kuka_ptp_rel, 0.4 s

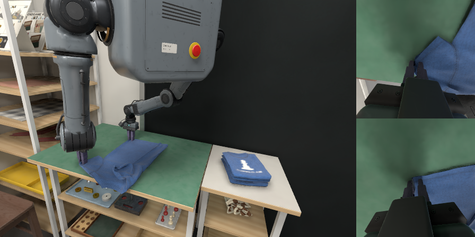R joints 27 -5 -14 44 -5 -72 75, 541 -120 15, 0 0 -100, -83 -56 0, 15. L joints 1 3 -6 79 -17 -80 -33, 421 206 14, 0 0 -100, -83 -56 0, 12. Torso joints 591. Base. Camera -512 340 571, 73 -60 -33, -62 -78 7

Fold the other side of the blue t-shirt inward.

R: PTP_REL {A1 -0.68, A2 0.26, A3 -0.03, A4 0.41, A5 0.01, A6 0.33, A7 -0.09}
R: GRIP(0.5)
L: PTP_REL {A1 -0.34, A2 -0.08, A3 -0.09, A4 0.14, A5 -0.01, A6 0.04, A7 0.07}
L: GRIP(4.9)
